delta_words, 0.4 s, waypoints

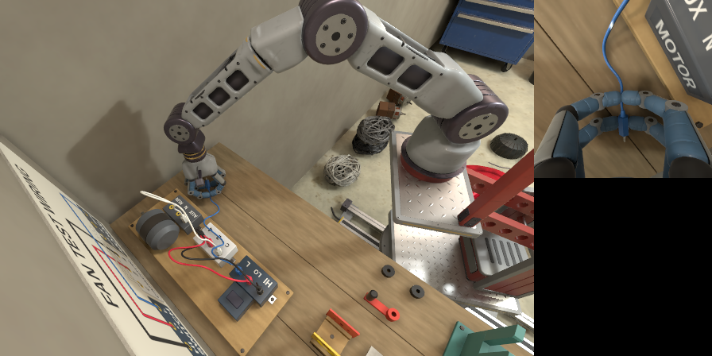R -211 657 441, 3 99 -12, -97 0 -26, 0, tips 18 -8 133, 18 6 133, -18 14 129, -18 -13 129. Base. Camera 655, -4 80 60, 100 5 0

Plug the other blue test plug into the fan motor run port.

R right 2 up 2 tipaway 0t501510493i500486490m500489496r500511496 B499500500
